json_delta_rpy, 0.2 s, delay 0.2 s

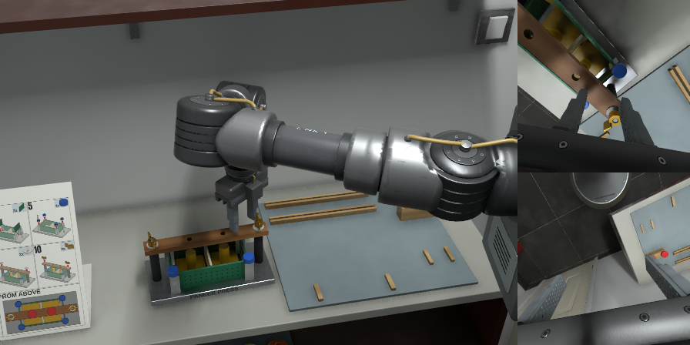R 381 -62 451, 0 0 -100, 0 100 0, 110. L 395 583 135, 0 0 -100, 74 -67 0, 44. Base. Camera -712 527 1066, 81 2 -59, 1 -100 -1

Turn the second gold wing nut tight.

{"left": {"position": {"x": -12.1, "y": -17.0, "z": 0.0}, "rotation": {"roll": 0.1, "pitch": -0.1, "yaw": 5.4}}}
